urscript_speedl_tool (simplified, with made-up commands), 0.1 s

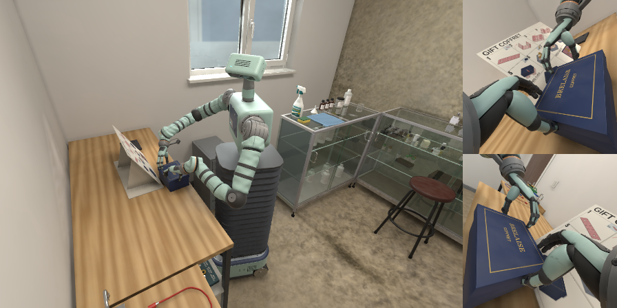R -361 777 1128, 12 95 -30, -21 -27 -94, 60, tips 13 3 104, 18 75 105, 4 75 105. L -287 779 1022, -26 94 24, 95 29 -10, 60, tips 12 -3 104, 17 -75 105, 3 -76 105. Base. Camera 864, 2 51 86, 100 -5 0

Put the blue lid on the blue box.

right: speedl(in_tool([-0.012, -0.021, 0.005, -0.14, -0.10, -0.08]), a=5)
right: rq_move(111)
right: set_thumb([0.000, 0.000, 0.000])
right: set_index([0.000, 0.000, 0.000])
right: set_middle([0.000, 0.000, 0.000])
left: speedl(in_tool([0.020, 0.002, 0.007, 0.10, -0.15, 0.07]), a=5)
left: rq_move(111)
left: set_thumb([0.000, 0.000, 0.000])
left: set_index([0.000, 0.000, 0.000])
left: set_middle([0.000, 0.000, 0.000])
set_base([0.000, 0.000, 0.00])
